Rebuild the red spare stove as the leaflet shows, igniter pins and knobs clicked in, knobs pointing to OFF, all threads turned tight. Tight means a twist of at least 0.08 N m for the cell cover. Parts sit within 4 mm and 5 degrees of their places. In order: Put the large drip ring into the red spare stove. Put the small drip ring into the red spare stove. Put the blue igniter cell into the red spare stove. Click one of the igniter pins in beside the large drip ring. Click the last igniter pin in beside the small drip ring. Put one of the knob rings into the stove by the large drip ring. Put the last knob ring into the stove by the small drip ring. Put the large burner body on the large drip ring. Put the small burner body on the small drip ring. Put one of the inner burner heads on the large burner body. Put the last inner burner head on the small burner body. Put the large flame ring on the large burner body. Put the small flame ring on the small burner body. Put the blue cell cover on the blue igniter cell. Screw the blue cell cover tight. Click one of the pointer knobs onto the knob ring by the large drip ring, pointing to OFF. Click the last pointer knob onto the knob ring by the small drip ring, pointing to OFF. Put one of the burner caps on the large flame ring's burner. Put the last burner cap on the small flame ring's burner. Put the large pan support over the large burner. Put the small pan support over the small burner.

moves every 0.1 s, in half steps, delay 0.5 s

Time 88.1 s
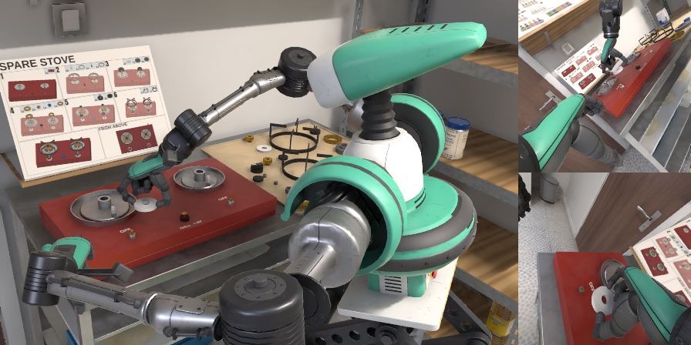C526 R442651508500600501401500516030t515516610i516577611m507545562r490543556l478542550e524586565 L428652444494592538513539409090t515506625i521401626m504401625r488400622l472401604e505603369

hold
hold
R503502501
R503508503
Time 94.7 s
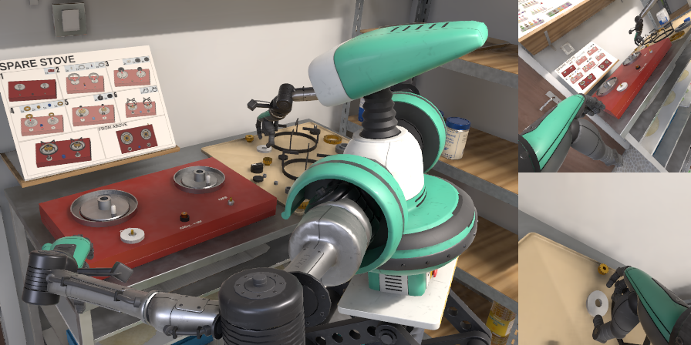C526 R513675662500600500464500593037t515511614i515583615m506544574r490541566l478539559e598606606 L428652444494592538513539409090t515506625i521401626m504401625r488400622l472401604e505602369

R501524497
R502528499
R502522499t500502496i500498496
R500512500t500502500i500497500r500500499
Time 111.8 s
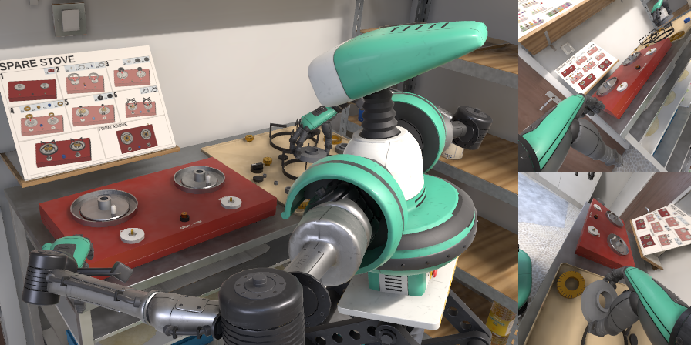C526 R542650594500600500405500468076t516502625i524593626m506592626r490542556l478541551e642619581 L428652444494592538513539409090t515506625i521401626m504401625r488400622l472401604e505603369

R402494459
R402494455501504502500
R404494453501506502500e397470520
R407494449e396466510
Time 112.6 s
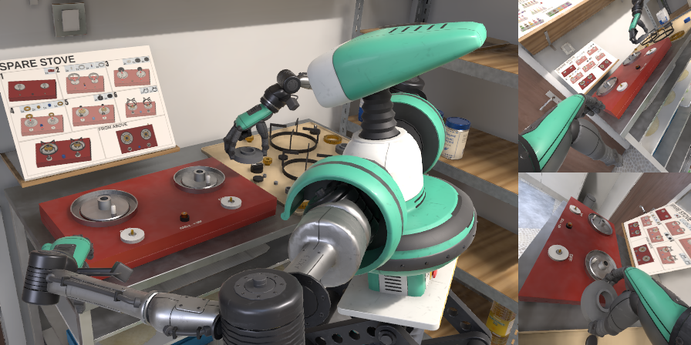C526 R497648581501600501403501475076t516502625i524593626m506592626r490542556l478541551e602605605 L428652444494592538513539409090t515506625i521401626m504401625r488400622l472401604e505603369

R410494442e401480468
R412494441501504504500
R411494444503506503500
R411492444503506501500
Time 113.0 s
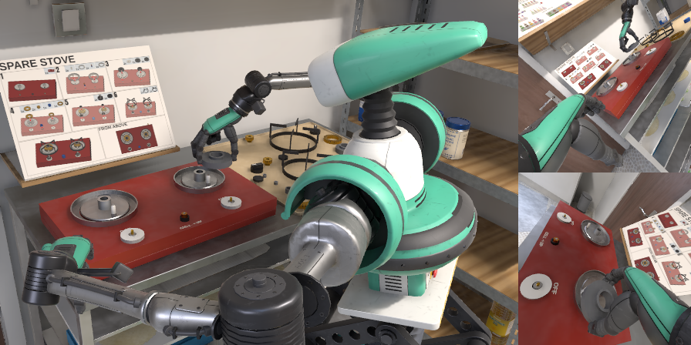C526 R476647570501600502402501478076t516502625i524593626m506592626r490542556l478541551e578599606 L428652444494592538513539409090t515506625i521401626m504401625r488400622l472401604e505603369

R410494442501504502500e414494439
R412494441501504502500e417496431
R413494443501506504500e422502425
R414496445501506504500e428506419
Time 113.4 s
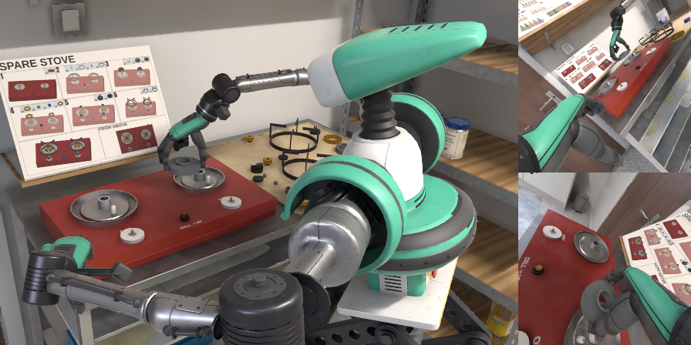C526 R457647557501600502402501482076t516502625i524593626m506592626r490542556l478541551e556596599 L428652444494592538513539409090t515506625i521401626m504401625r488400622l472401604e505603369

R415498449501504502500e433508409
R428506455503504501500
R442514465
R466522482
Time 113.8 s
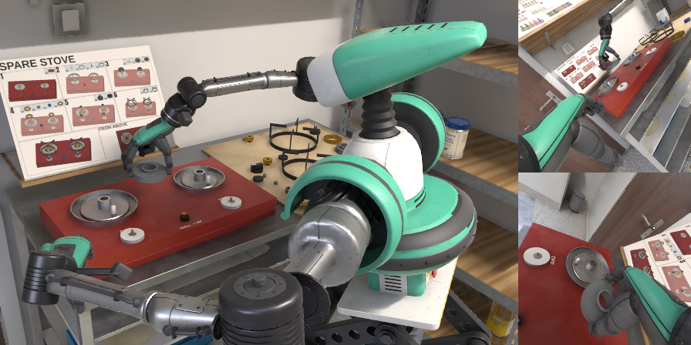C526 R437646544501600502401501485076t516502625i524593626m506592626r490542556l478541551e536595586 L428652444494592538513539409090t515506625i521401626m504401625r488400622l472401604e505603369

R487524498501502504500
R498516507
hold
hold
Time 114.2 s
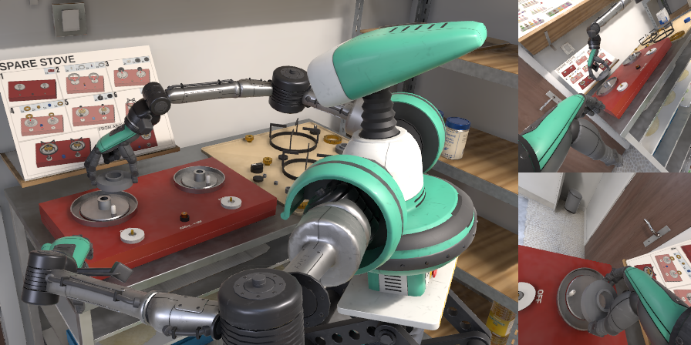C526 R419647532501600503401502488076t516502625i524593626m506592626r490542556l478541551e521597566 L428652444494592538513539409090t515506625i521401626m504401625r488400622l472401604e505602369

hold
R501500502
R501504504
R501506504499500498500
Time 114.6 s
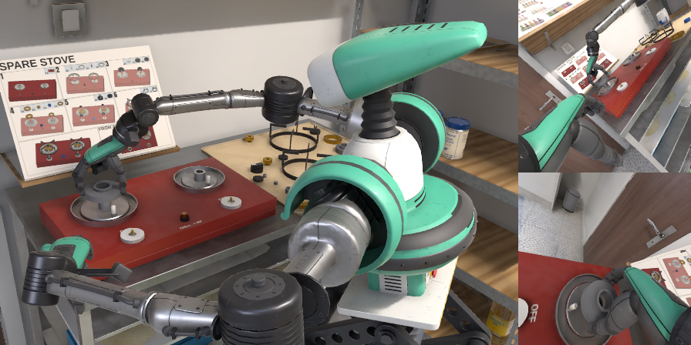C526 R415652529500600503401500489076t516502625i524593626m506592626r490542556l478541551e518601560 L428652444494592538513539409090t515506625i521401626m504401625r488400622l472401604e505603369

R500506500
R499504498
R502504499
R502506499
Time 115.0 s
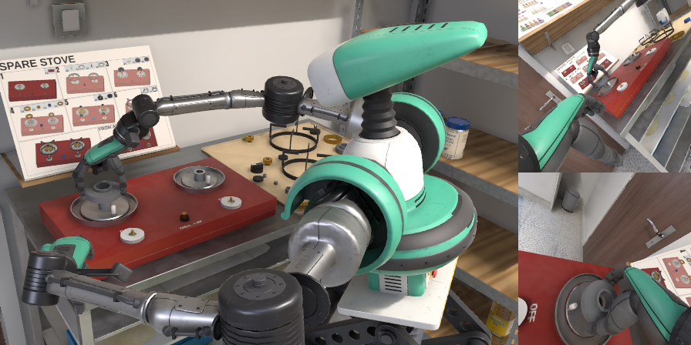C526 R415652529500600504401500489076t516502625i524593626m506592626r490542556l478541551e518601560 L428652444494592538513539409090t515506625i521401626m504401625r488400622l472401604e505603369

R502506499
R502502499
hold
hold
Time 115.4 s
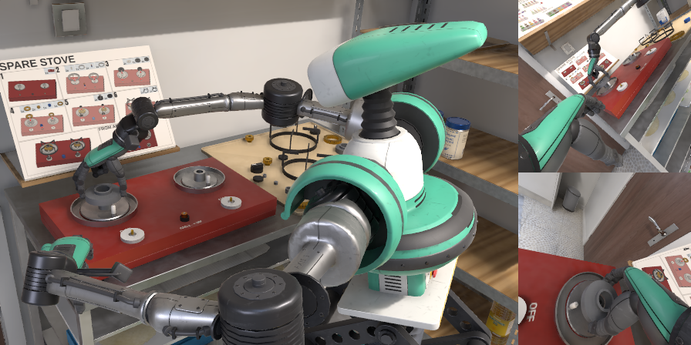C526 R414654529501600503401501489076t516502625i524593626m506592626r490542556l478541551e518602560 L428652444494592538513539409090t515506625i521401626m504401625r488400622l472401604e505603369

hold
hold
hold
hold
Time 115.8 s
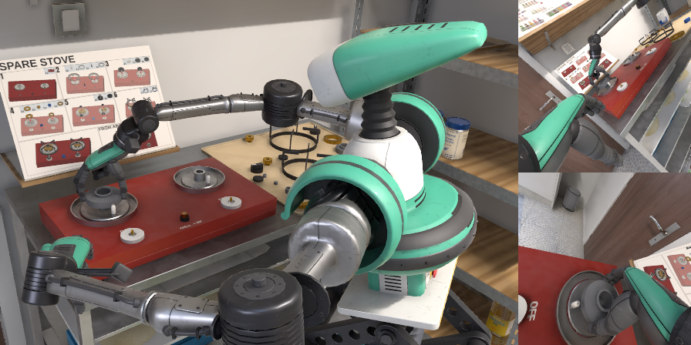C526 R415656529501600503401501489076t516502625i524593626m506592626r490542556l478541551e518603560 L428652444494592538513539409090t515506625i521401626m504401625r488400622l472401604e505603369

hold
R502504499
R502512499
R500516500
R500516500
R502512499
R502508499t500515500i499493500m500492499
Rt500505500i500498500m500497500
Rt500499500i500501500m500501500
Rt500499500i500501500m500501500
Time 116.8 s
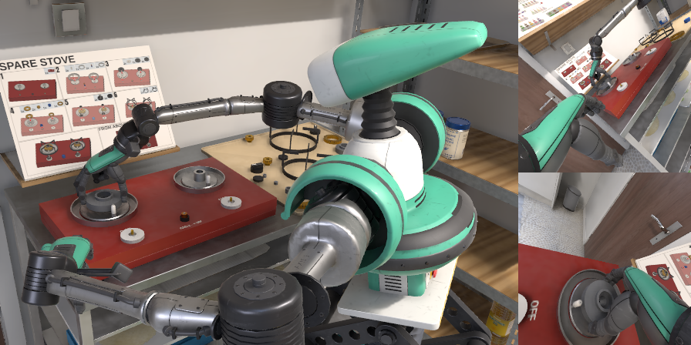C526 R415658529501600503401501489076t516502625i524593626m506592626r490542556l478541551e518604560 L428652444494592538513539409090t515506625i521401626m504401625r488400622l472401604e505603369

Rt500499500i500502500m500502500
Rt500498500i500503500m500503500
Rt500495500i500506500m500507500r500499501l500499501
Rt500495500r500497503l501498503
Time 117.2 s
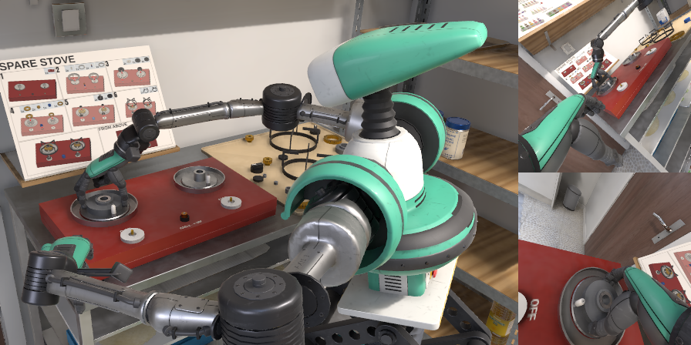C526 R415661529501600503401501489077t516500624i524593625m506592626r490542556l478541551e518605560 L428652444494592538513539409090t515506625i521401626m504401625r488400622l472401604e505603369

Rr500499506l501498505
Rt500498500r500499505
R500496500t499503500i500497500m500498500r500500507l500500506
R503476501t500505500i500495500m500496500
R505452502m500496500
R521438518t500504500i500496500m500495500e517460530
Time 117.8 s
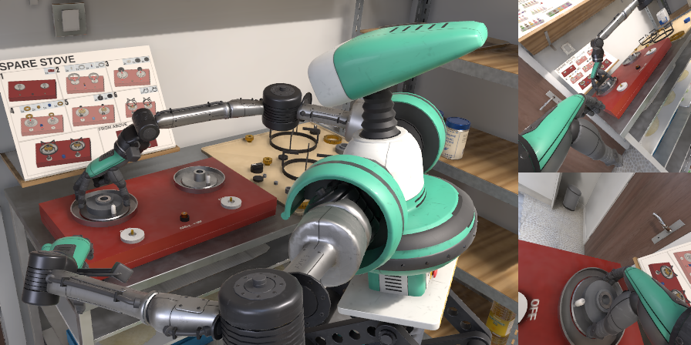C526 R415661529500600503401501489090t516495624i524600625m506600626r490541557l478540552e518605560 L428652444494592538513539409090t515506625i521401626m504401625r488400622l472401604e505603369

R541438535t500503500i500497500m500495500
R564452552t500503500i500499500m500499500r500500499
R579470564t500510501i500495501m500496500r500500498l501500498
R585488570t500502500i500499500m500499500r500500499l501500500
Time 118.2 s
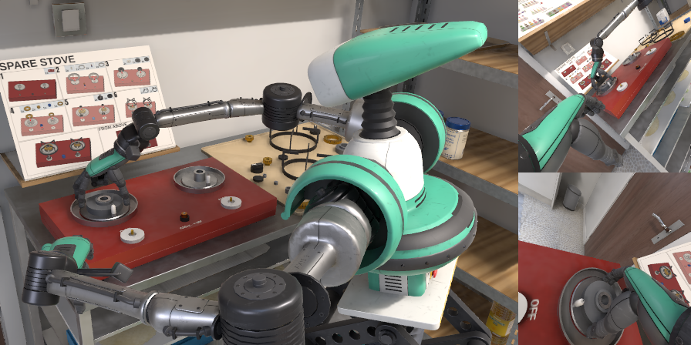C526 R415659529500600503401501489087t515496625i524597626m506599626r490540566l478539559e518604560 L428652444494592538513539409090t515506625i521401626m504401625r488400622l472401604e505603369

R585498570t500506500i500496500m500496500r500500499l500500499e578490581
R585504570t500496499i500502499m500501500r500500501l500500501e581492572
R587506570499500498500m500501500e586502566
R588508572i500502500e588510559
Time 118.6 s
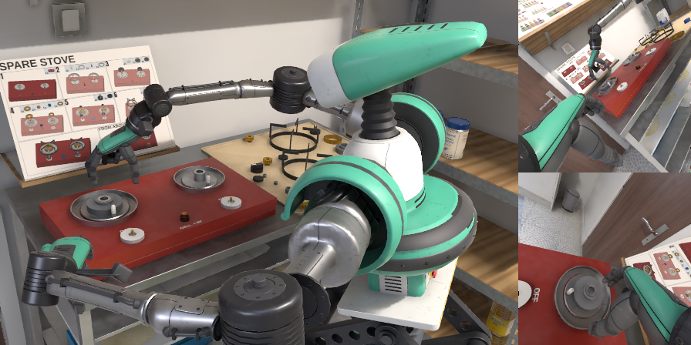C526 R423647536500600504401500490078t515501625i524593626m506593625r490540566l478539560e525596572 L428652444494592539513539409090t515506625i521401626m504401625r488400622l472401604e505603369

R586510572e593508551
R585508570
R587506570t500499500
R588510572
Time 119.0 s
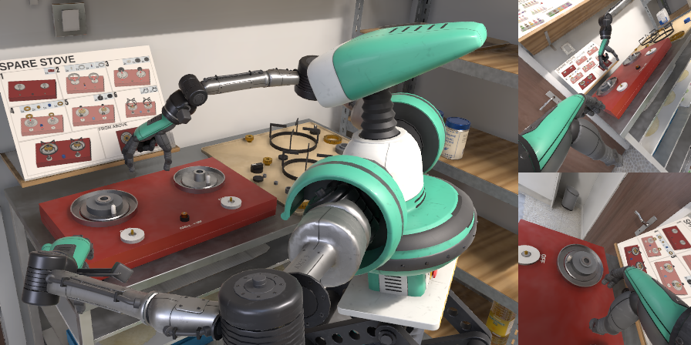C526 R441645551500600503401500490070t515506625i524590626m506591626r490540565l479539559e542594590 L428652444494592539513539409090t515506625i521401626m504401625r488400622l472401604e505603369

R586508572
R586508572
R586508572
R587510570
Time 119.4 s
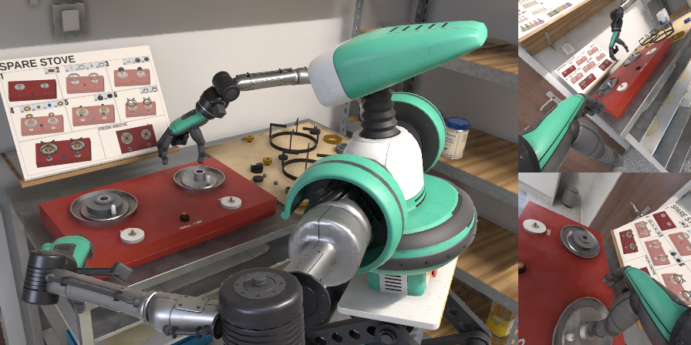C526 R460647567499600503401500490075t515502624i524592626m506592625r490540566l479539560e562596602 L428652444494592539513539409090t515506625i521401626m504401625r488400622l472401604e505602369

R587510570
R588506572
R588506572497500499500
R585508570
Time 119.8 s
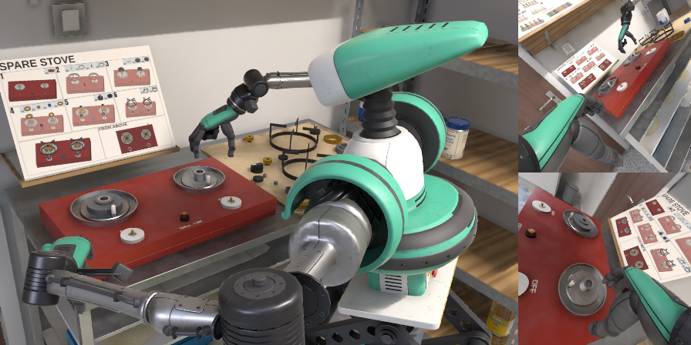C526 R479648582500600503401500490076t515501624i524592626m506592625r490540566l479539560e584601607 L428652444494592539513539409090t515506625i521401626m504401625r488400622l472401604e505602369

R585508570e568520470
R585506570e562522471
R585506570e555524469 Le499504498
R585504568
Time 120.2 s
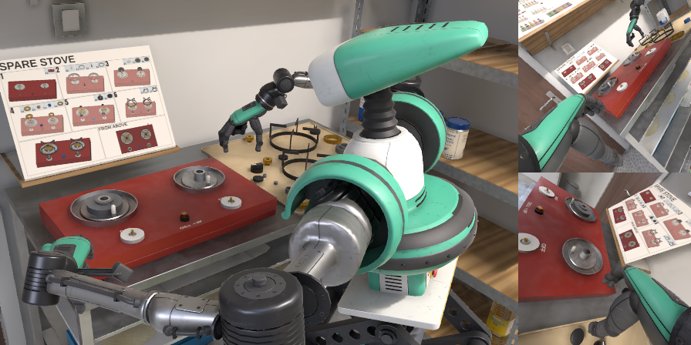C526 R497650597500600503401500489076t515501624i524592626m506592625r490540566l479539560e605606605 L428652444494592539513539409090t515506625i521401626m504401625r488400622l472401604e505602369

R586506568
R587510570
R585506570
R585506570e519516481
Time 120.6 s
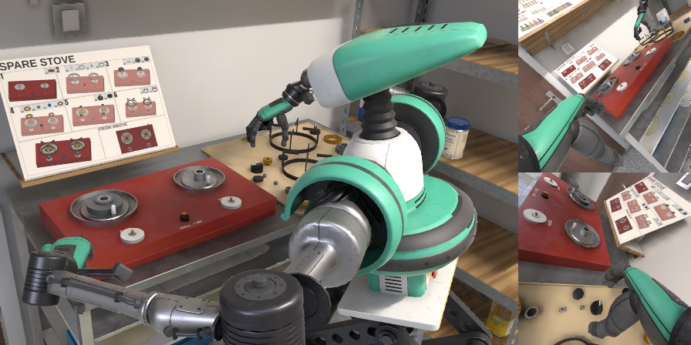C526 R516652613500600501401500489076t515501624i524592626m506592625r490540566l479539560e621610598 L428652444494592538513539409090t515506625i521401626m504401625r488400622l472401604e505603369

R585506568 Le501490502
R585506568
R585508570
R585508568
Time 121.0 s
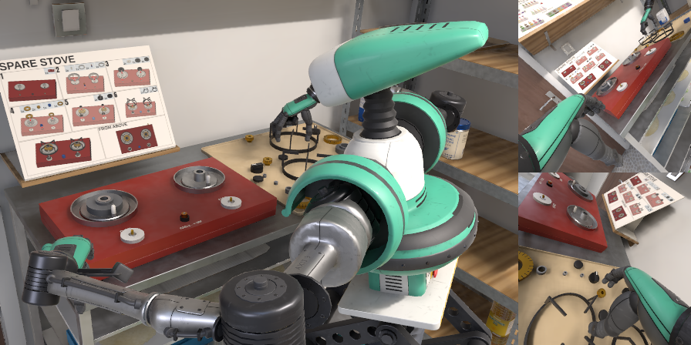C526 R535653628500600501401500489076t515501624i524592626m506592625r490540566l479539560e631614592 L428652444494592538513539409090t515506625i521401626m504401625r488400622l472401604e505603369

R584514567499500498500
R581522565
R576534561
R559544550
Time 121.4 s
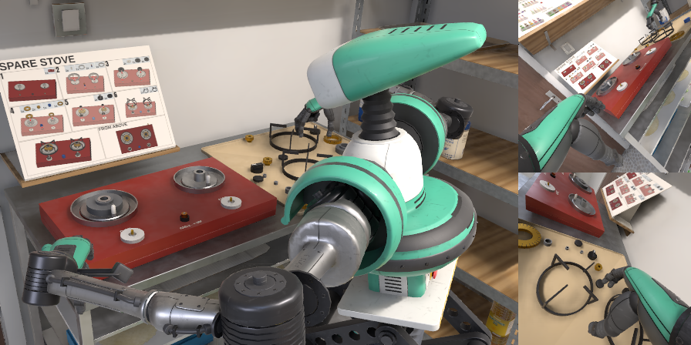C526 R554655643500600501401500489076t515501624i524592626m506592625r490540566l479539560e634617589 L428652444495592538513539409090t515506625i521401626m504401625r488400622l472401604e505602369

R541550535
R522544520
R509536508
R503520501
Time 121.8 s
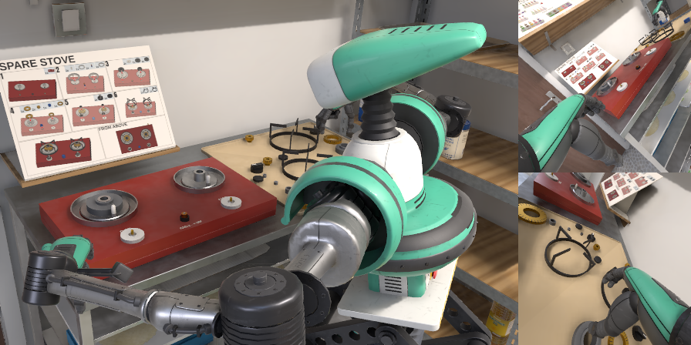C526 R572658658500600500401500489076t515501624i524592626m506592625r490540566l479539560e633616590 L428652444494592538513539409090t515506625i521401626m504401625r488400622l472401604e505602369

hold
hold
hold
hold
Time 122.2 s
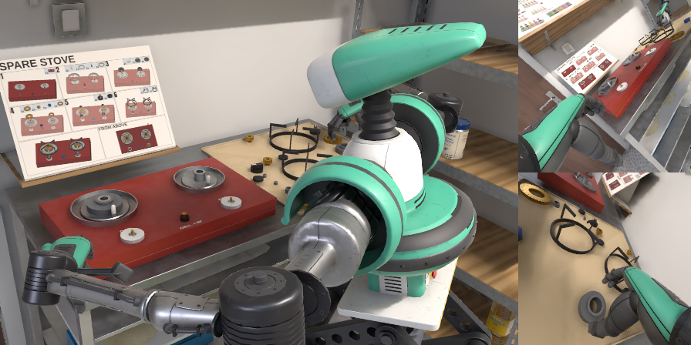C526 R582668666500600500401500489076t515501624i524592626m506592625r490540566l479539560e629615593 L428652444494592538513539409090t515506625i521401626m504401625r488400622l472401604e505602369

hold
R497500499
hold
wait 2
R500514500498502501500
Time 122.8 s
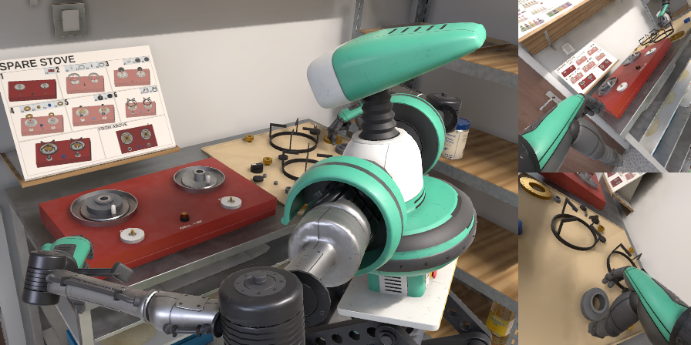C526 R582670666500600500401500489076t515501624i524592626m506592625r490540566l479539560e629615593 L428652444494592538513539409090t515506625i521401626m504401625r488400622l472401604e505602369

R502528499
R501528502
R501522502
R500512500
hold
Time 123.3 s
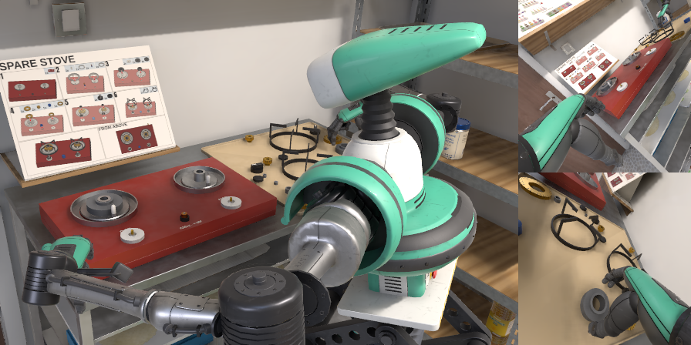C526 R582670666500600500401500489076t515501624i524592626m506592625r490540566l479539560e629615593 L428652444494592538513539409090t515506625i521401626m504401625r488400622l472401604e505602369

hold
R500500500t500504500i500498500m500497500
Rt500506500i500496500m500495500
Rt500506500i500496500m500495500
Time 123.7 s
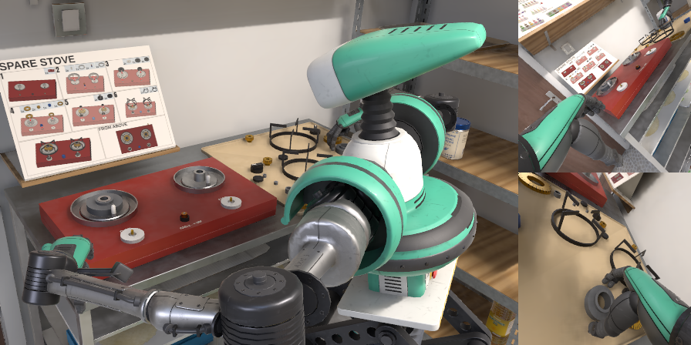C526 R582676666500600499400500490076t515501624i524592626m506592625r490540566l479539560e628615594 L428652444494592538513539409090t515506625i521401626m504401625r488400622l472401604e505602369

Rt500506500i500496500m500495500
Rt500505500i500496500m500495500
Rt500501500i500496500m500495500
Ri500496500m500499500
Ri500495500
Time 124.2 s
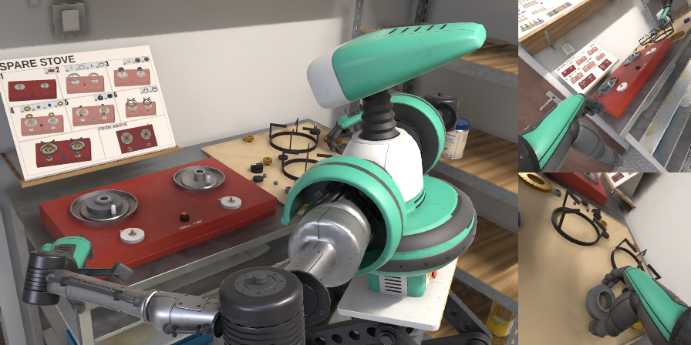C526 R582677666500600499400500490071t515504624i524590626m506590625r490540566l479539560e628615594 L428652444494592538513539409090t515506625i521401626m504401625r488400622l472401604e505602369

hold
Rt500506500i500499500m500497499
Rt500515500i499496500m500493499r500501498l500500498
Rt501522498i499492499m500490498r500500497
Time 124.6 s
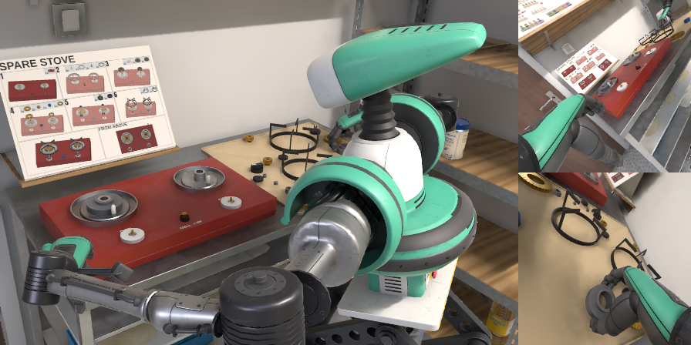C526 R582677666500600499400500490062t515507624i524584626m506585626r490540566l479539560e628615594 L428652444494592538513539409090t515506625i521401626m504401625r488400622l472401604e505602369

R500496500t501522498i499490499r500500497l501500497
R499486498t501522497i499489499m500489498r500500497
R499472498r500500497l501501498
R502464499r500500497l500500498
R502464499r500500497l500500498
R500476500
Rr500501497l500501498
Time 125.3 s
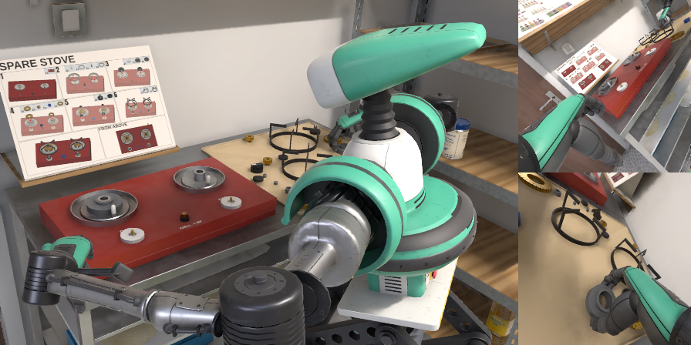C526 R582676666500600499400500490059t515510624i524583625m506584625r490540563l479539557e628615594 L428652444494592538513539409090t515506625i521401626m504401625r488400622l472401604e505602369

R500498500
hold
R499494496r500501499l500501498
R490478491
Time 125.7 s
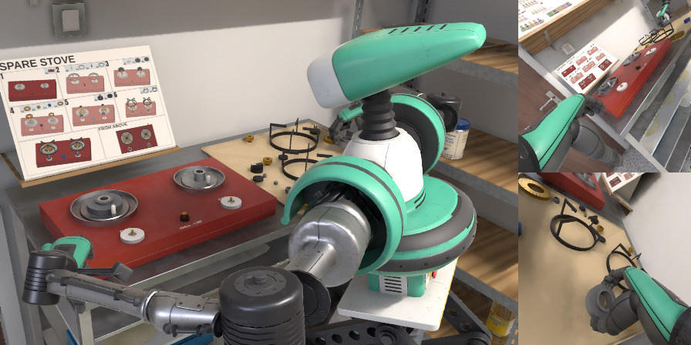C526 R582670666500600500400500490059t515510624i524583625m506584625r490540560l479540554e629615593 L428652444494592538513539409090t515506625i521401626m504401625r488400622l472401604e505602369

R479460482
R459456465r499501499e516510484
R441460450
R427466440
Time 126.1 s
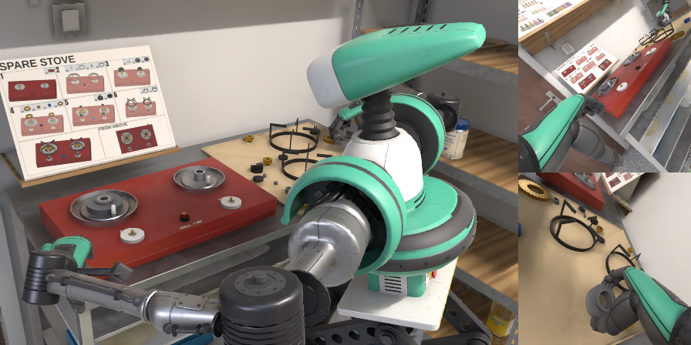C526 R582669666500600499400500490059t515510624i524583625m506584625r490541557l478541552e629615593 L428652444494592538513539409090t515506625i521401626m504401625r488400622l472401604e505602369

R421472434
R415476432
R417478429501498502500
R417478429
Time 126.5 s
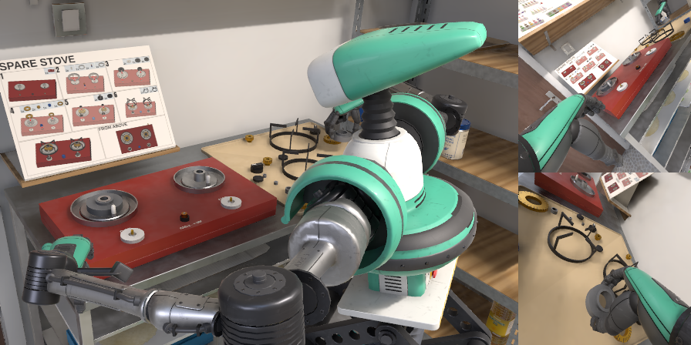C526 R575662661500600500400500490059t515510624i524583625m506584625r490542556l478542551e631616591 L428652444494592538513539409090t515506625i521401626m504401625r488400622l472401604e505602369

R417478431e489502506
R415480432
R415480432
R417480429
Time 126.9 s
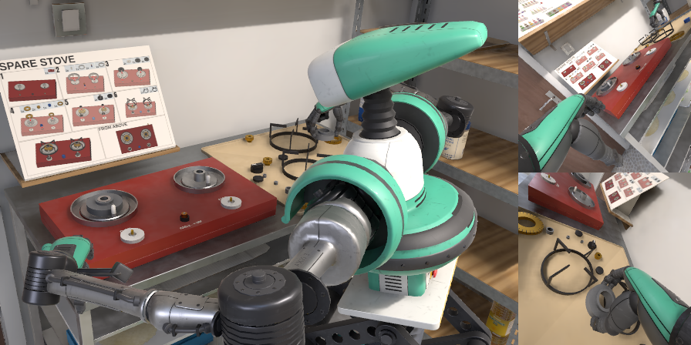C526 R558657646501600500400501490059t515510624i524583625m506584625r489542556l478542551e634616589 L428652444494592538513539409090t515506625i521401626m504401625r488400622l472401604e505602369

R417478429
R417478431
R415478432
R415480430
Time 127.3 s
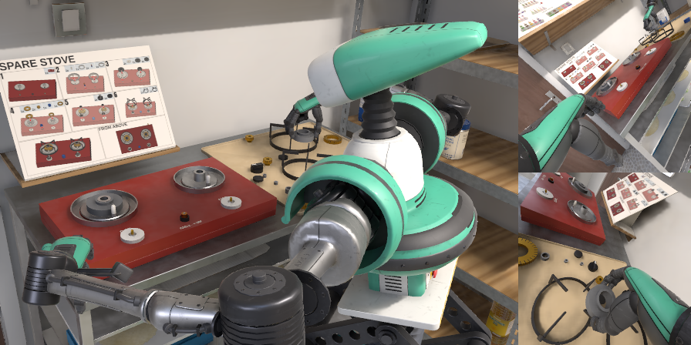C526 R539652631500600501401500489058t515510624i524583625m506584625r489542556l478542551e633615590 L428652444494592538513539409090t515506625i521401626m504401625r488400622l472401604e505602369

R417480429
R419480430
R417478431
R417480429e420474525
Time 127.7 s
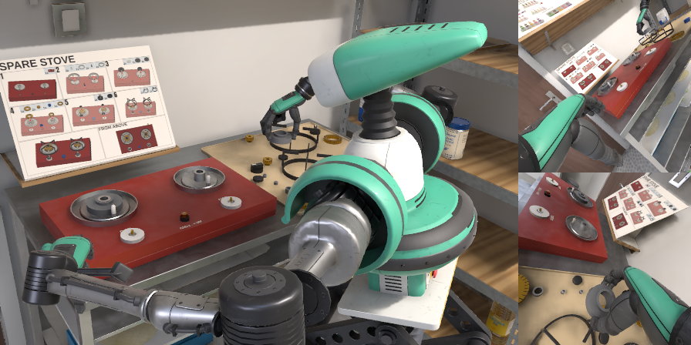C526 R521648616500600501401500490058t515510624i524583625m506584625r489542556l478542551e625611596 L428652444494592538513539409090t515506625i521401626m504401625r488400622l472401604e505602369

R417480429e415466518
R417480431e413468511
R419486428
R419498430
